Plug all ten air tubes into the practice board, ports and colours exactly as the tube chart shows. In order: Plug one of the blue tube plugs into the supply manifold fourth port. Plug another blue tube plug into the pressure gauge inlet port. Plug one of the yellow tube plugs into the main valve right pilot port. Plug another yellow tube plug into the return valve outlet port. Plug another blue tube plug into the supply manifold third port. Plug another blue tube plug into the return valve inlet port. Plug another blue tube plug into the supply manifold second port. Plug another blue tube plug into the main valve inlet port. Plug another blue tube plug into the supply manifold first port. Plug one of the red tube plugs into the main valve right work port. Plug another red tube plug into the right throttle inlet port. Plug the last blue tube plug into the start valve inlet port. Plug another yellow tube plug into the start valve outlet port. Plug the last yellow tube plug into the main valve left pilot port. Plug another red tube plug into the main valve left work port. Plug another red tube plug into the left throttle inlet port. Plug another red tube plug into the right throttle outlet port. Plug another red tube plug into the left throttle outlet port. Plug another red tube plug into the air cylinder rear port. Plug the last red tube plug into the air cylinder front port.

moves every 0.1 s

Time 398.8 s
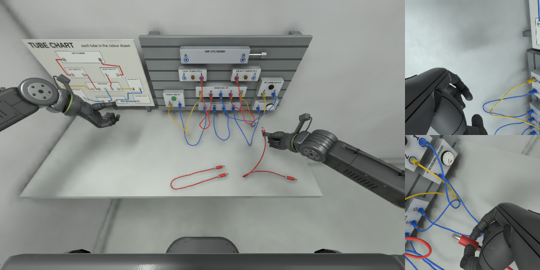C551 R562616347418531548553574542002t514528591i515547593m505538553r491536547l482535543e626577252 L429593350587526542526404506014t514479590i514442592m505463562r492466556l482467550e377554259 E500552

R507452536484506532500
R503455543483506531500
R500459549481505530500
R496466553481505528500
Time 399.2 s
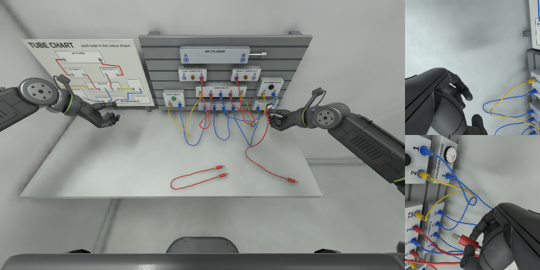C551 R563601361414512550526594522002t514528591i515547592m505538553r491536547l482535543e622578261 L429593350587526542526404506014t514479590i514442592m505463562r492466556l482467550e377554259 E500552

R493472554482504525500
R490480551485503520500
R489485547488503515500
R488491544491502510500
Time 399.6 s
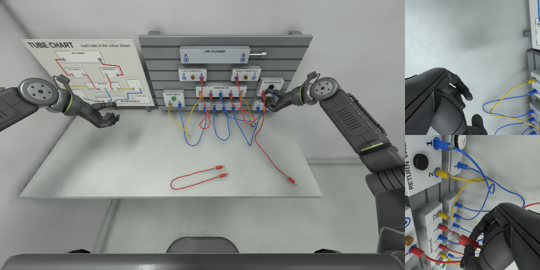C551 R560594378414501551504600505002t514528591i515547592m505538553r491536547l482535543e611582278 L429593350587526542526404506014t514479590i514442592m505463562r492466556l482467550e377554259 E500552

R489495543494502506500
R489498543
R489500541498501501500
R492501529
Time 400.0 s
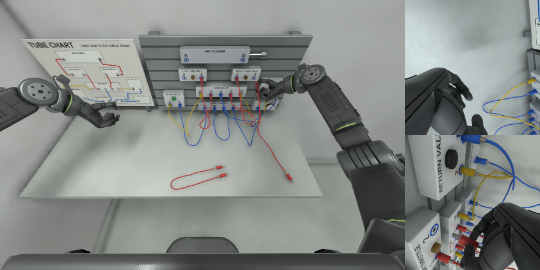C551 R557593392414499551499600500002t514528591i515547592m505538553r491536547l482535543e599580292 L429593350587526542526404506014t514479590i514442592m505463562r492466556l482467550e377554259 E500552

hold
hold
R501500500t502515492i503486491
Rt501510495i502490494
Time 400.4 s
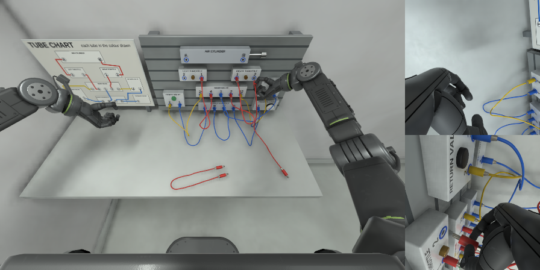C551 R556594394415500552500600500002t514528591i515547593m505538553r491536547l482535543e595578295 L429593350587526542526404506014t514479590i514442592m505463562r492466556l482467550e377554259 E500552

R501500499500501500500t501508496i502492495
hold
hold
hold
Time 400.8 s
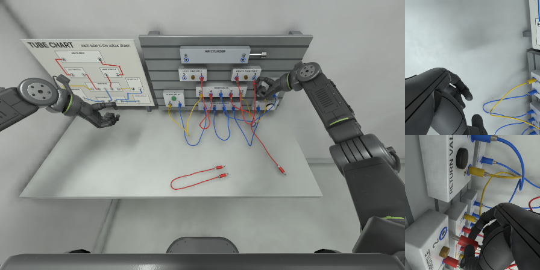C551 R556594394415500553500600500002t514528591i517547593m505538553r491536547l482535543e595578295 L429593350587526542526404506014t514479590i514442592m505463562r492466556l482467550e377554259 E500552

hold
hold
R500499498
hold
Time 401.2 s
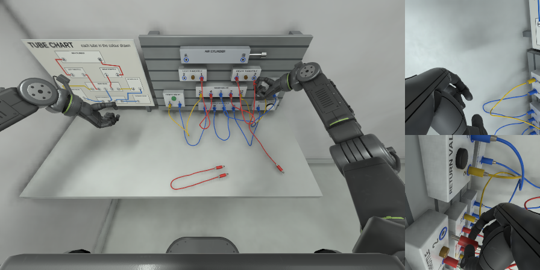C551 R556594394415500553500600500002t514528591i517547593m505538553r491536547l482535543e595578295 L429593350587526542526404506014t514479590i514442592m505463562r492466556l482467550e377554259 E500552

hold
hold
hold
hold
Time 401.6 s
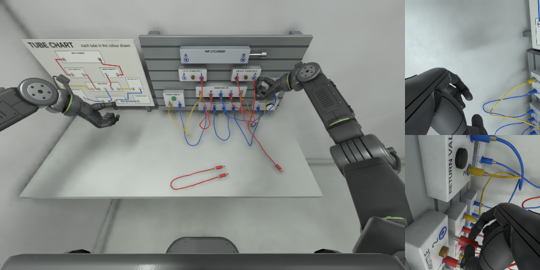C551 R556594394415500553500600500002t514528591i517547593m505538553r491536547l482535543e596578295 L429593350587526542526404506014t514479590i514442592m505463562r492466556l482467550e377554259 E500552

hold
hold
hold
hold
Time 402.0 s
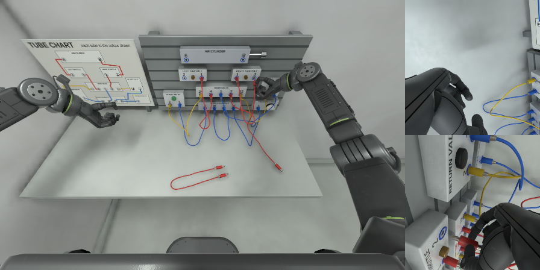C551 R556594394415500553500600500002t514528591i517547593m505538553r491536547l482535543e596578295 L429593350587526542526404506014t514479590i514442592m505463562r492466556l482467550e377554259 E500552

hold
hold
hold
hold
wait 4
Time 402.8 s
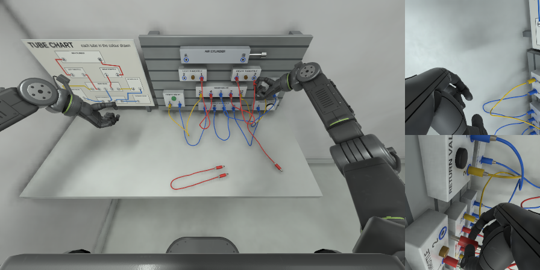C551 R556594394415500553500600500002t514528590i517547593m505538553r491536547l482535543e596578295 L429593350587526542526404506014t514479590i514442592m505463562r492466556l482467550e377554259 E500552

Rt502508496
hold
R499499502497500501500
R498498504494500502500
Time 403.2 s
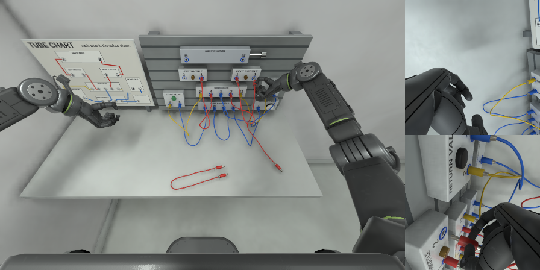C551 R556594394415501553500600498002t515528590i517547593m505538553r491536547l482535543e595578295 L429593350587526542526404506014t514479590i514442592m505463562r492466556l482467550e377554259 E500552

R498498506494500502500
R498498506
hold
hold
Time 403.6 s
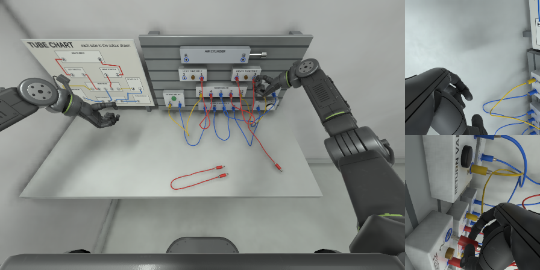C551 R555594396415502552498600494002t515528590i517547593m505538553r491536547l482535543e592576299 L429593350587526542526404506014t514479590i514442592m505463562r492466556l482467550e377554259 E500552

hold
R501499499
hold
hold
R501499501
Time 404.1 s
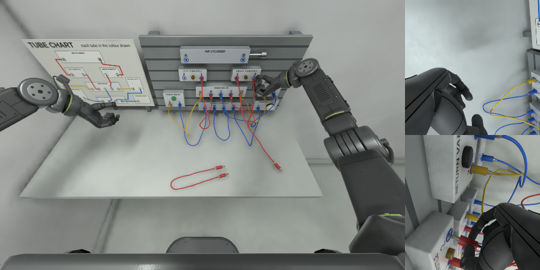C551 R555594397415502552498600494002t515528590i517547593m505538553r491536547l482535543e592575299 L429593350587526542526404506014t514479590i514442592m505463562r492466556l482467550e377554259 E500552

R501499502t502508497
R501499503
R501498503
R502498502
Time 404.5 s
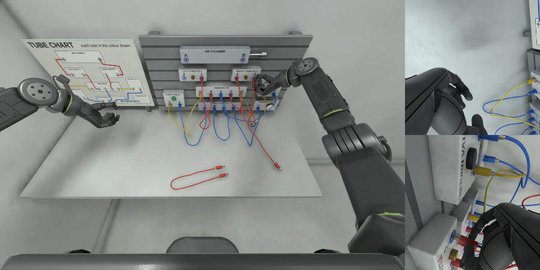C551 R556593398415502552498600494002t515528591i517547593m505538553r491536547l482535543e590574300 L429593350587526542526404506014t514479590i514442592m505463562r492466556l482467550e377554259 E500552

R503498501
R504499500t503510496i501490494
R504499500t503511495i501488492
R504498500t503512494i500486490
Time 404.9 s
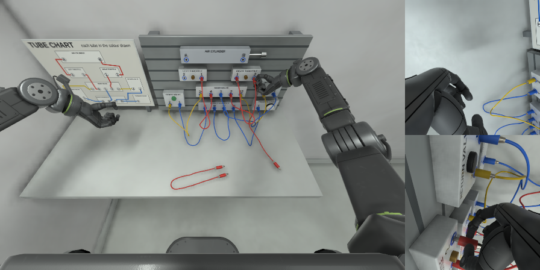C551 R557593398415502552498600494002t515528591i519548593m505538553r491536547l482535543e590574301 L429593350587526542526404506014t514479590i514442592m505463562r492466556l482467550e377554259 E500552

Rt503514493i498484488
Rt503509496i501489493
Rt501509496i502490495
Rt501511494i502489493
